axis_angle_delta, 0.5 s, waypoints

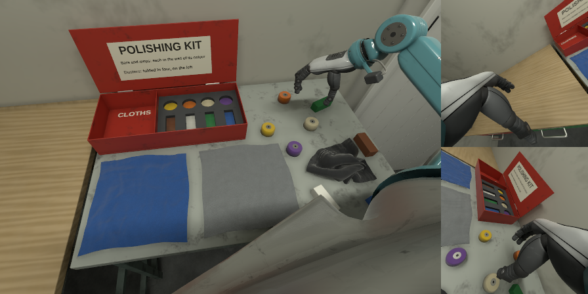R 388 -507 979, 0 0 -100, 93 36 0, 70, tips 15 4 124, 21 88 125, 4 88 125. L 334 459 1198, 0 0 -100, -100 0 0, 96, tips 15 12 123, 21 -106 124, 4 -106 125. Base. Head -31 54. Camera 118 -38 1390, 50 -30 -81, -52 -85 0

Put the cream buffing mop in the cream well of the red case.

right position: -0.9 -4.9 -7.5; rotation: -0.12 0.05 0.99 0.6; gripper: 6.5; thumb: 0.0 0.4 0.0; index: 0.0 -0.2 0.0; middle: 0.0 -0.2 0.0
left position: 0.0 0.0 0.0
base: 0.0 0.0 0.0
head: 0.2 0.0
